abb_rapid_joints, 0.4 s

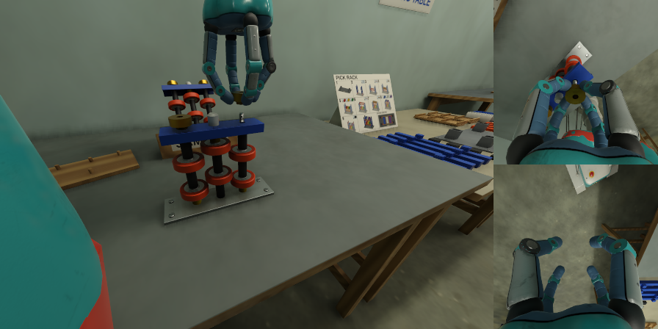R joints 130 81 -119 126 117 -72 37, 355 -286 218, 0 0 -100, 94 33 0, 57, tips 0 -35 123, 35 0 123, 0 35 123, -35 0 123. L joints 82 78 -64 135 -76 88 51, 325 249 183, 1 -3 -100, 91 -41 2, 22, tips 0 17 123, 18 0 123, 0 -19 122, -18 0 123. Torso joints 447. Base. Head 44 30. Camera 142 63 215, 62 60 -50, 69 -72 0
T_ROB_R: MoveAbsJ [130.1,80.6,-119.0,125.9,116.7,-71.6,36.7], vmax, fine, tool0;
T_ROB_R: g_MoveTo 56.9;
T_ROB_R: Set_thumb [0.0,-35.0,122.7];
T_ROB_R: Set_index [35.4,0.0,122.8];
T_ROB_R: Set_middle [0.0,35.3,122.8];
T_ROB_R: Set_ring [-35.2,0.0,122.8];
T_ROB_L: MoveAbsJ [81.9,77.8,-63.5,134.6,-75.6,87.6,51.3], vmax, fine, tool0;
T_ROB_L: g_MoveTo 22.3;
T_ROB_L: Set_thumb [0.0,17.0,122.7];
T_ROB_L: Set_index [18.1,0.0,122.5];
T_ROB_L: Set_middle [0.0,-18.7,122.4];
T_ROB_L: Set_ring [-17.6,0.0,122.9];
Set_torso [447.0];
Set_base [0.0,0.0,0.0];
Set_head [43.9,29.9];

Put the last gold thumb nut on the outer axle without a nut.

T_ROB_R: g_MoveTo 57.0;
T_ROB_R: Set_thumb [0.0,-35.1,122.6];
T_ROB_R: Set_index [35.0,0.0,122.7];
T_ROB_R: Set_middle [0.0,35.3,122.7];
T_ROB_R: Set_ring [-35.3,0.0,122.7];
T_ROB_L: MoveAbsJ [81.3,77.7,-63.8,135.0,-76.4,87.1,51.6], vmax, fine, tool0;
T_ROB_L: g_MoveTo 7.4;
T_ROB_L: Set_thumb [0.0,4.0,115.6];
T_ROB_L: Set_index [-1.0,0.0,112.2];
T_ROB_L: Set_middle [0.0,-0.5,113.0];
T_ROB_L: Set_ring [1.5,0.0,112.7];
Set_base [0.2,0.0,0.0];
